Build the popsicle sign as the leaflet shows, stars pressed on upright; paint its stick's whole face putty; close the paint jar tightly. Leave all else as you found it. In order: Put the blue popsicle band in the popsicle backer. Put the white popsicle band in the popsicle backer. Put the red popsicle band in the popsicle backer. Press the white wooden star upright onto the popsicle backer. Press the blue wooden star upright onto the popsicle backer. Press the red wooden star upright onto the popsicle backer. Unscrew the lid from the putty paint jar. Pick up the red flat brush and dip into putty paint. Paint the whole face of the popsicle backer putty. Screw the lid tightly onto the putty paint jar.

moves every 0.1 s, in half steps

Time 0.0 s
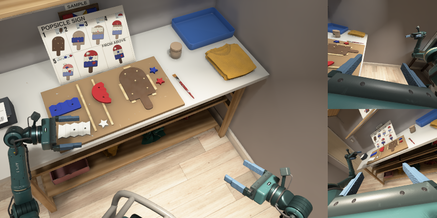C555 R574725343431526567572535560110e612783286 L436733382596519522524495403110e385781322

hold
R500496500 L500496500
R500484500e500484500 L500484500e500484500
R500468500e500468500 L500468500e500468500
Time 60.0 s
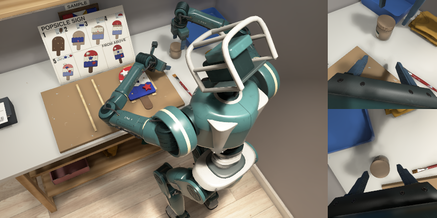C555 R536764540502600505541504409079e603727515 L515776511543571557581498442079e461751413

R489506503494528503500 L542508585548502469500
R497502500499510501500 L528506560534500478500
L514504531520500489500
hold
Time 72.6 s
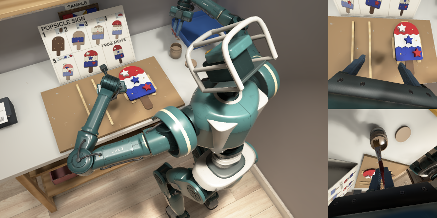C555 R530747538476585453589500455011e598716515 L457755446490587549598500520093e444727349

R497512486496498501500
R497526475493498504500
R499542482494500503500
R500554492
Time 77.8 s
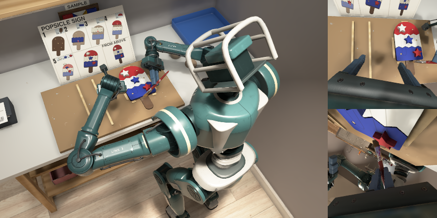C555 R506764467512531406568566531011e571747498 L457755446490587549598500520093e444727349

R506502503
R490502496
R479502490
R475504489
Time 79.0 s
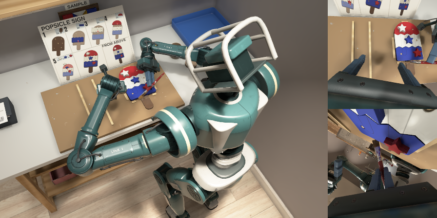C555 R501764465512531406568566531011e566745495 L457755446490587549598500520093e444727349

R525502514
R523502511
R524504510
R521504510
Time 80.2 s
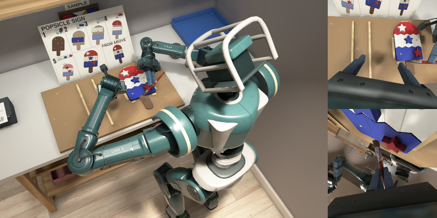C555 R500763465513531406569565531011e565744495 L457755446489587549598501520093e444727349

R493504496
R510504504
R521500510
R527500513
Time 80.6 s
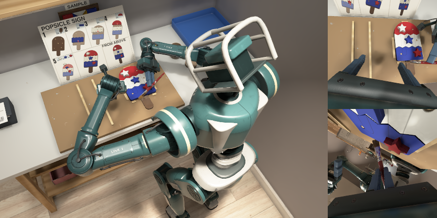C555 R501764465512531406568566531011e566745496 L457755446490587549598500520093e444727349

R525502514
R523502511
R521502510
R521504510
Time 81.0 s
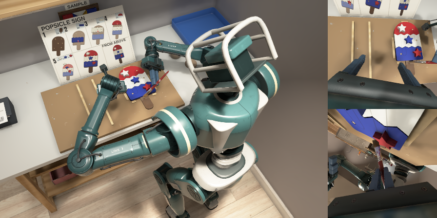C555 R505764467512531406569566531011e571746498 L457755446490587549598500520093e444727349

R513504507
hold
R501502501
hold
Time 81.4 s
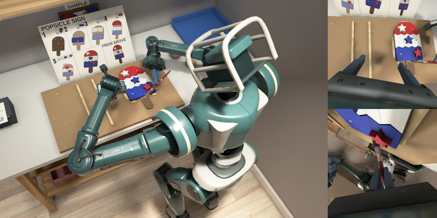C555 R507764468512531406569566531011e572747499 L457755446490587549598500520093e444727349

hold
hold
hold
R494504500
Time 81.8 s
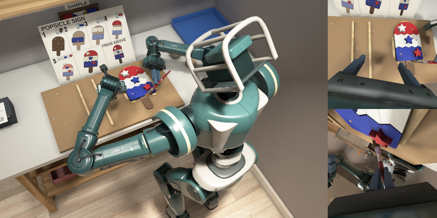C555 R507764468513531406569566531011e572747499 L457755446490587549598501520093e444727349

R487504499
R480504494
R476504490
R473504487
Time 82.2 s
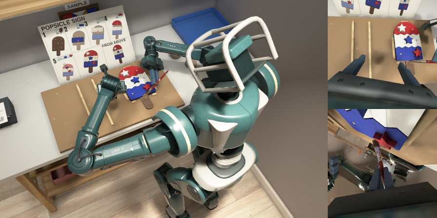C555 R504763467513531406569565531011e569746497 L457755446490587549598501520093e444727349

R473504487
R473504487
R477504489
R494504494
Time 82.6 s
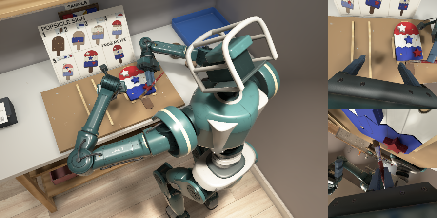C555 R500763465513531406569565531011e564744494 L457755446490587549598501520093e444727349

R511504500
R523504506
R525504506
R527504504
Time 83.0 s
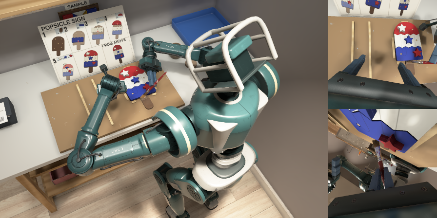C555 R503764465512531406569566531011e568746497 L457755446490587549598500520093e444727349

R527504504
R527504507
R523502506
R507502501
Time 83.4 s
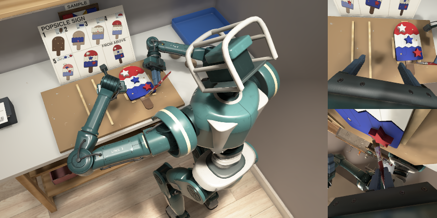C555 R508764467512531406568566531011e574748500 L457755446490587549598500520093e444727349

R489502494
R479504490
R475504486
R475504486
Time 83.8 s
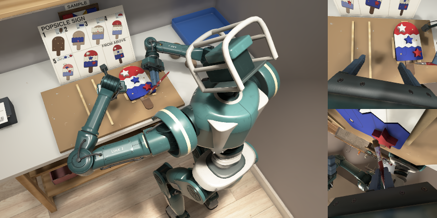C555 R505763465513531406569565531011e570747498 L457755446489587549598501520093e444727349

R473504487
R475504489
R477504489
R493504496
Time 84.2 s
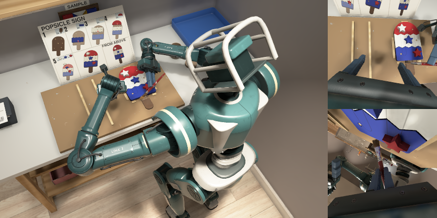C555 R501763463513531406569565531011e565745495 L457755446490587549598501520093e444727349

R510504504
R521504510
R523504511
R523504511
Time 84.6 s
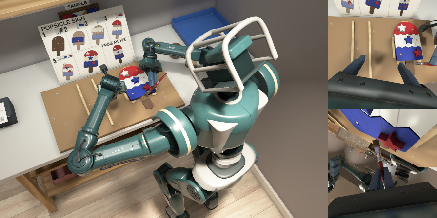C555 R503764464512531406569566531011e569747497 L457755446490587549598500520093e444727349

R524504513
R525502511
R521502510
R506502503
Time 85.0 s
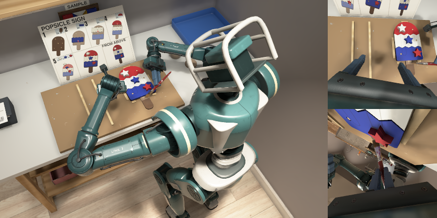C555 R508764466512531406569566531011e574748500 L457755446490587549598500520093e444727349

R489504494
R479504490
R475504489
R473504487
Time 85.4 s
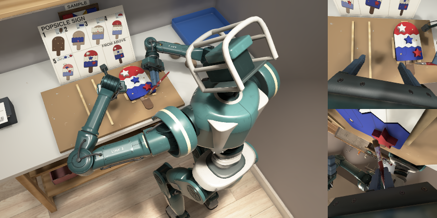C555 R506763465513531406569565531011e570747498 L457755446489587549598501520093e444727349

R473504487
R475504486
R477504489
R493504496
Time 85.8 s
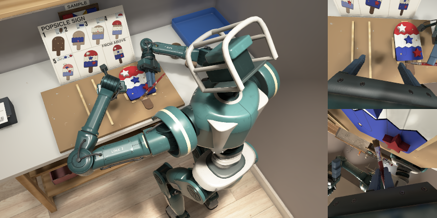C555 R500763463513531406569565531011e565745495 L457755446490587549598501520093e444727349

R510504504
R521504510
R524504513
R523504511
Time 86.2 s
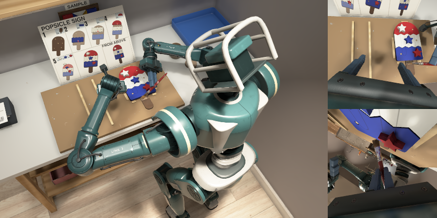C555 R504764464512531406569566531011e569747497 L457755446490587549598500520093e444727349

R524502510
R523502511
R521502510
R513504507
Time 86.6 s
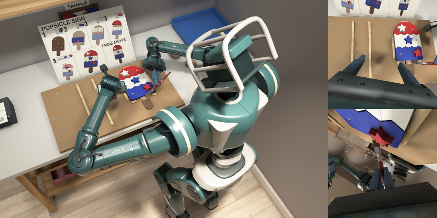C555 R507764466512531406569566531011e574748500 L457755446490587549598500520093e444727349

hold
hold
hold
hold
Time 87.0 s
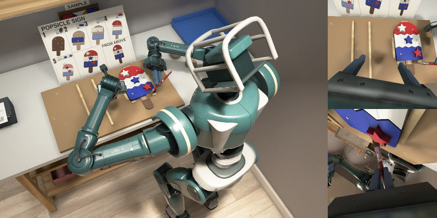C555 R508764467512531406568566531011e574748500 L457755446490587549598501520093e444727349

hold
hold
R494502497
R487504493
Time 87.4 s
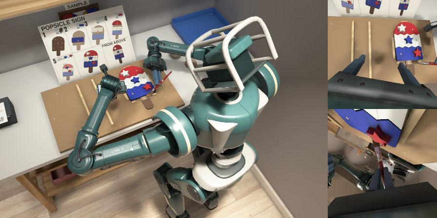C555 R508764467513531406569566531011e574748500 L457755446490587549598501520093e444727349

R477504489
R473504487
R473504487
R475504486
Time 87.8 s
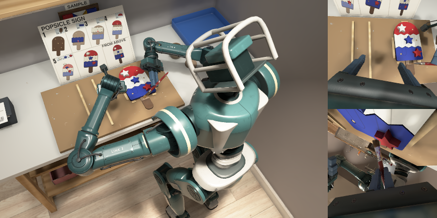C555 R504763465513531406569565531011e569746497 L457755446490587549598501520093e444727349

R476504487
R477504489
R493504496
R511504500
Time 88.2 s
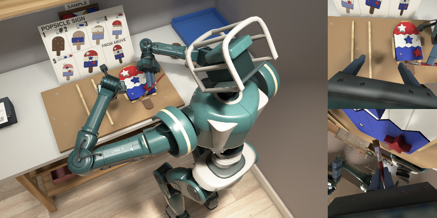C555 R500764463513531406569565531011e566745495 L457755446490587549598501520093e444727349

R524504504
R528504506
R527504504
R528504503
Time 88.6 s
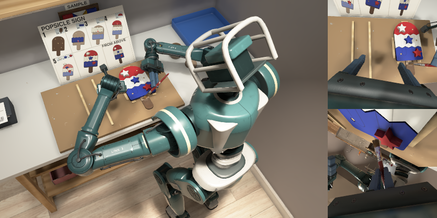C555 R505764464512531406568566531011e572748498 L457755446490587549598500520093e444727349

R527502504
R523502506
R507502501
R489504494
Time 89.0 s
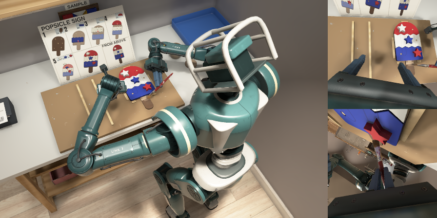C555 R509764464512531406569566531011e576749500 L457755446490587549598501520093e444727349

R477504489
R475504486
R475504486
R473504487
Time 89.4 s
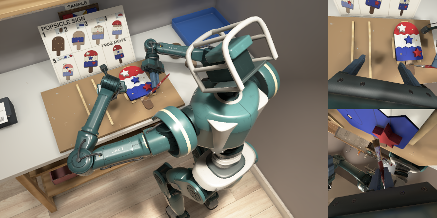C555 R505764462513531406569565531011e571748498 L457755446489587549598501520093e444727349

R473504487
R477504489
R493504496
R510504504
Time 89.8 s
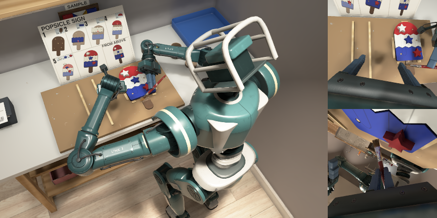C555 R502764460513531406569565531011e568747496 L457755446490587549598501520093e444727349

R521504510
R524504513
R523504511
R524504510
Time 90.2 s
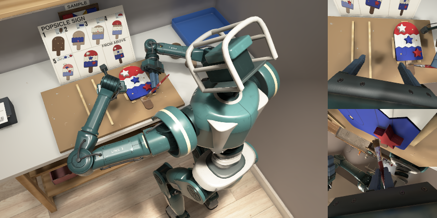C555 R506764463512531406568566531011e572748498 L457755446490587549598500520093e444727349

R525502511
R523502511
R506502503
R489504494
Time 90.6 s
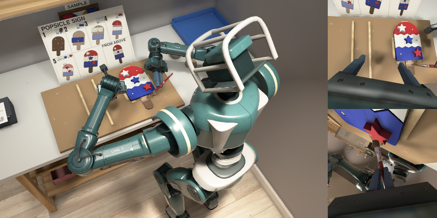C555 R510764464512531406569566531011e576749500 L457755446490587549598501520093e444727349

R477504489
R473504487
R473504487
R475504489
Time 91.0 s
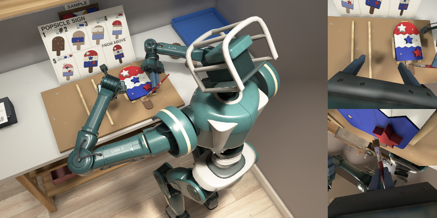C555 R505764462513531406569565531011e571747498 L457755446489587549598501520093e444727349

R476504487
R477504489
R493504496
R510504504
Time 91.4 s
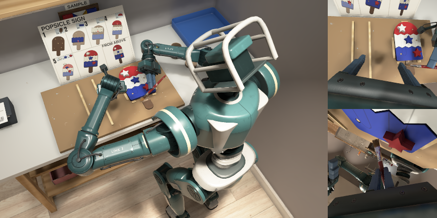C555 R502764460513531406569565531011e568747496 L457755446490587549598501520093e444727349

R521504510
R524504513
R523504511
R523502511
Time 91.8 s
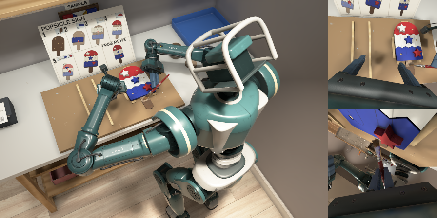C555 R506764463512531406568566531011e572748498 L457755446490587549598500520093e444727349

R523502511
R521502510
hold
R506504503
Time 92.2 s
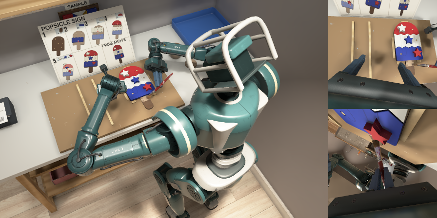C555 R510764464512531406569566531011e576749500 L457755446490587549598500520093e444727349

hold
hold
hold
hold
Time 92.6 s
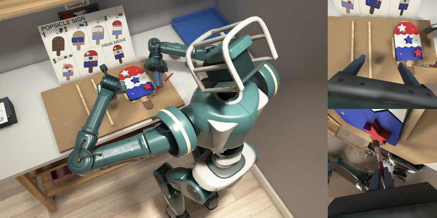C555 R510764464512531406568566531011e576749500 L457755446490587549598501520093e444727349

R494502497
R486502491
R479504487
R476504487
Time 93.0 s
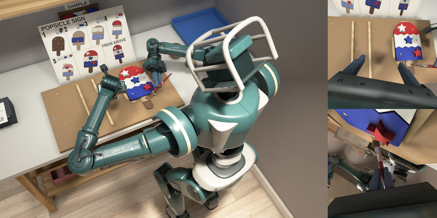C555 R508764463513531406569565531011e574748499 L457755446490587549598501520093e444727349

R475504489
R473504487
R473504487
R477504489
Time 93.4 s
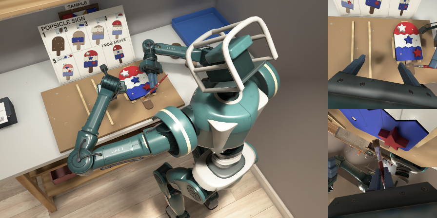C555 R503764461513531406569565531011e569747497 L457755446490587549598501520093e444727349

R494504494
R511504500
R523504503
R527504504
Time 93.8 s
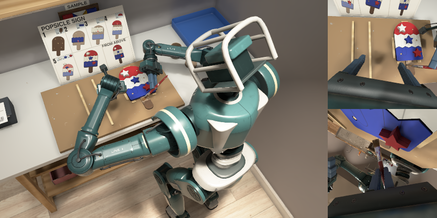C555 R504764461512531406569566531011e571748498 L457755446490587549598500520093e444727349

R528502503
R528502503
R527502504
R523502506
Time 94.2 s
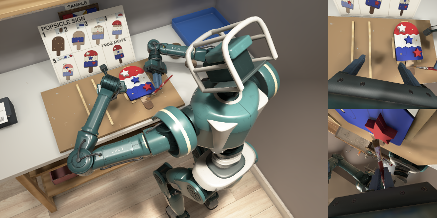C555 R509764462512532406569566531011e576750500 L457755446490587549598500520093e444727349

R506502500
R489504494
R477504489
R476504487
